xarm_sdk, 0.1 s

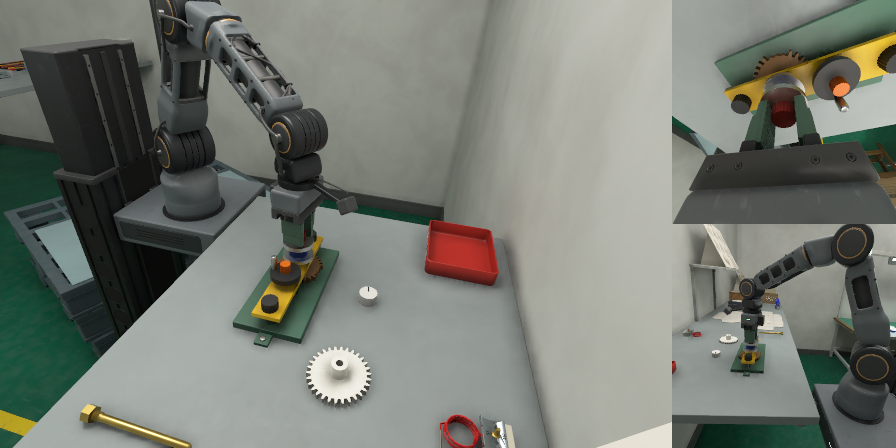R 429 -212 104, -1 0 -100, -15 -99 0, 27. Base. Camera 621 -750 482, -19 83 -53, 97 25 5
arm.set_servo_cartesian([429.3, -211.9, 104.1, -180.0, 0.3, -8.6])
arm.set_gripper_position(243)
base.move(0.0, 0.0, 0.0)

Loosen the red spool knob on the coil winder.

arm.set_servo_cartesian([429.3, -212.0, 104.1, -180.0, 0.3, 17.9])
arm.set_gripper_position(4)
